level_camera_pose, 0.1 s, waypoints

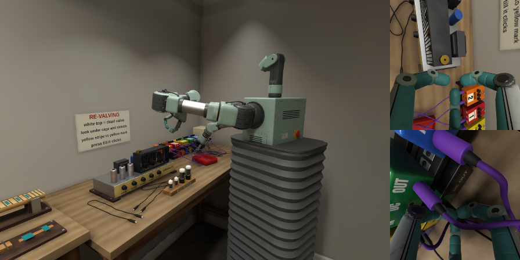R 13 459 1670, -49 82 30, 70 57 -43, 0, tips 0 -4 128, 8 6 133, -9 5 133. L -152 221 1226, -58 82 3, -82 -58 4, 19, tips 0 18 132, 16 -9 132, -15 -9 132. Base. Camera 482, 0 17 98, 100 -1 0
R503615668451582530570557457000t500500500i500500500m500500500 L462555556442582503418442504019t500500500i500500500m500500500 B500500500

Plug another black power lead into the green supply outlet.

R503615668451582529570557457006t500509493i479487479m521488479 L462555557442581504419442503020 B499500499
